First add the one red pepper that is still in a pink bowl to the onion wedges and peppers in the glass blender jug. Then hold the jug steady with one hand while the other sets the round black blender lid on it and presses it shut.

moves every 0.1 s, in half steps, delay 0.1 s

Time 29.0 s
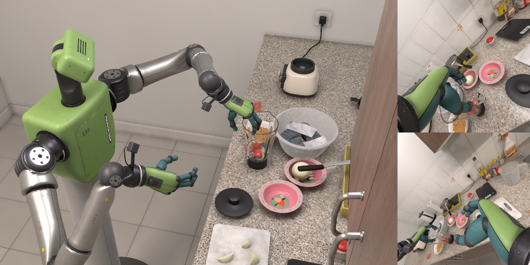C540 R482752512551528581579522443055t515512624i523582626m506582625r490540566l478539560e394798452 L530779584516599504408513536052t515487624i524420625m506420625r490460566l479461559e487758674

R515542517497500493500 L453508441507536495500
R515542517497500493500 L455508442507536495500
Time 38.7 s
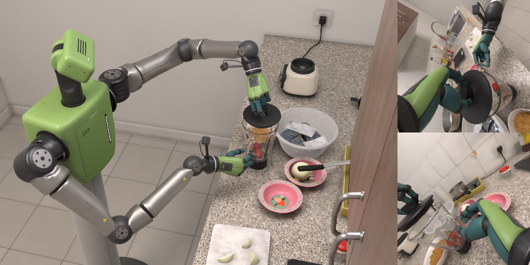C540 R534807585553526581584500445013t515532625i524559626m506560626r490540565l479539559e425823510 L547776608535593495511501599035t514481624i523432625m506430625r490457556l478458551e477759687

Rt502522492i497486495m499488495r500500497l501500497 L496516501496500501500
Rm500489495r500500497 L496520501496500501500
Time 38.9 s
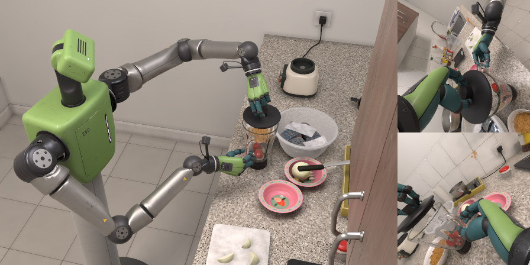C540 R534807585553526581584500445012t515532624i524559626m506559625r490540563l479539557e425823510 L547777608535593494511502599035t514481624i523432625m506430625r490457556l478458551e477759687

Ri497486495r500500497l500500498 L496522501
Rr500500497l500500498 L498522500498500500500e492498509
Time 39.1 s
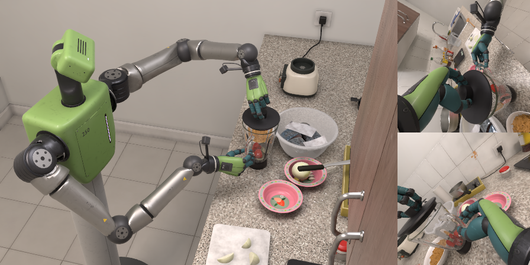C540 R534807585553526581584500445012t515532624i524559626m506559625r490540561l479539555e425823510 L546779608535593493511504599035t514481624i523432625m506430625r490457556l478458551e476760688

L500520500
Rr500501497l500501498 L500518500
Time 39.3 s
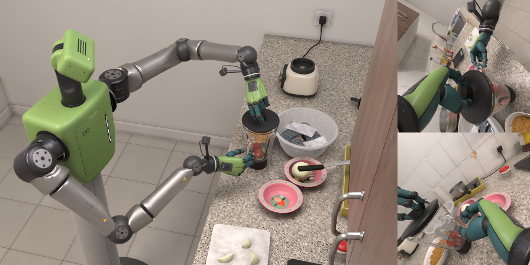C540 R534807585553526581584500445012t515532624i524559626m506559625r490540560l479540554e425823510 L546782608535593492511504599035t514481624i523432625m506430625r490457556l478458551e475760689

L500520500
L500518502
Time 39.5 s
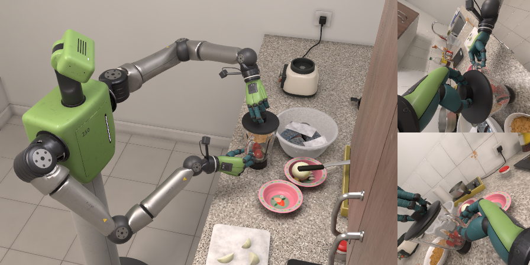C540 R534807585553526581584500445012t515532624i524559626m506559625r490540558l479540553e425823510 L546784608535593492511505599035t514481624i523432625m506430626r490457556l478458551e475761689

Rr500501499l500501498 L500522502t503472492i499511497
L500528502
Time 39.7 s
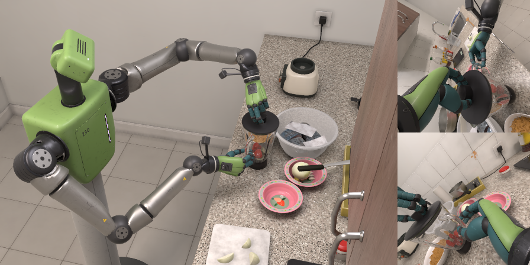C540 R534807585553526581584500445012t515532624i524559626m506559625r490541557l479541552e425823510 L546784608536593491510505599035t513481624i523432625m506430626r490457556l478458551e475761690

L502532502t504471492i499512496m500515494
Rr499501499
